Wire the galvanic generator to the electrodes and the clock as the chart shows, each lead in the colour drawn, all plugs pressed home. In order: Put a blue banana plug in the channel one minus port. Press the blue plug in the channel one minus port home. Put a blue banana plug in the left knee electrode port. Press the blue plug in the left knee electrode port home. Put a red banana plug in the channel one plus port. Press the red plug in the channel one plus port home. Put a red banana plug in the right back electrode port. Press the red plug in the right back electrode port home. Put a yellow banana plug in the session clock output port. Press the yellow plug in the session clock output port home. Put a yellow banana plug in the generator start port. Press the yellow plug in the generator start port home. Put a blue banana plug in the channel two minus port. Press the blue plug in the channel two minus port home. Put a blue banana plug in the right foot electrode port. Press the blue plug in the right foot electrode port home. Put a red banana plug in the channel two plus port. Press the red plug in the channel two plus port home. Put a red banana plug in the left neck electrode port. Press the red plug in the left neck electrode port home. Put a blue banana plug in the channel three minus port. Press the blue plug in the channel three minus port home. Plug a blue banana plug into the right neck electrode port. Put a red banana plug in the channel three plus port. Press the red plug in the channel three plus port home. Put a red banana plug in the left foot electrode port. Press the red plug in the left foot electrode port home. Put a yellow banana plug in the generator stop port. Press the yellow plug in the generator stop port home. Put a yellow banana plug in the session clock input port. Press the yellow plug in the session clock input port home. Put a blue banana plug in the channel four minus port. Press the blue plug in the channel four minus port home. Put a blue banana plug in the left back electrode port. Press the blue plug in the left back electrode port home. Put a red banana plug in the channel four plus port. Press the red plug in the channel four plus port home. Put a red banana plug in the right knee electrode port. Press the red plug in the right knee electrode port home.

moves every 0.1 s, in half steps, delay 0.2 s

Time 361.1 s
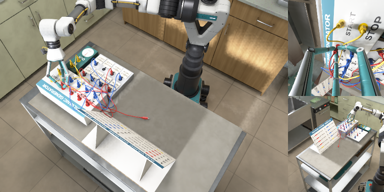C556 R397759438503589455585522548008t500492698i511506698m492505698e440712551

hold
R501510503
R503516503
R503520503
Rt500521491i474485487m527484486
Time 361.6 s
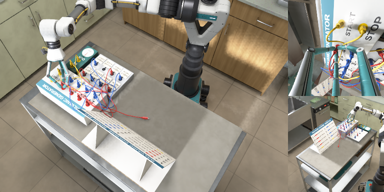C556 R397759438502589455585522548008t500492698i511506698m492505698e440712551

R502508501t500514495i480489492m520488491
R502498501t500501499i494497498m505497497
R502496501t500493502i503503502m495503501
R502494501502498501500t500492502i505503502m493504501
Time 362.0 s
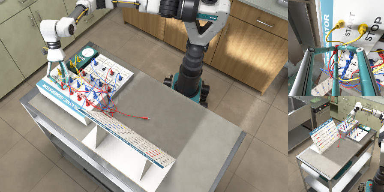C556 R397760438502589454585522548008t500491698i511505698m492505698e440712551

R503486499512498503500t500492502i505504502m493504502
R504474495523498503500t500497500i504503501m496502501
R506460491533498503500i501501500m499500500e499430422
R507456492538498502500i500499500m501500500e503418411
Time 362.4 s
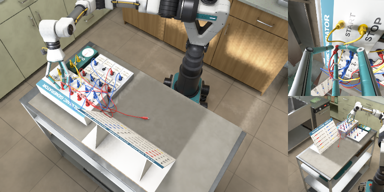C556 R397759438502591458585520549023t500482700i515509700m484509700e439709547

R505462493537498504500e507426408
R504478495535500503500e509450413
R503492497525500503500
R504498500
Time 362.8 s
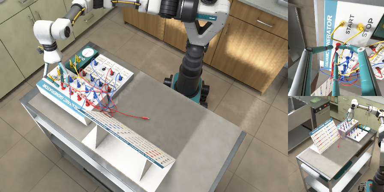C556 R397754438502597476584511553023t500482699i515509700m485509700e440699536

hold
hold
hold
hold
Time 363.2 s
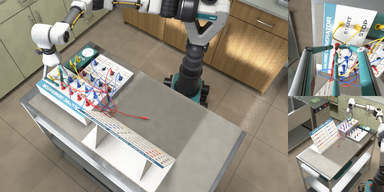C556 R397753438501599487584507554023t500482699i515509700m485509700e440696529

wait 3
R506498502t500502500i497499500m503498500
R506500502t500504500i495498500m505497500
Rt500504500i495497500
R503498503t500504500i495497500m505497500
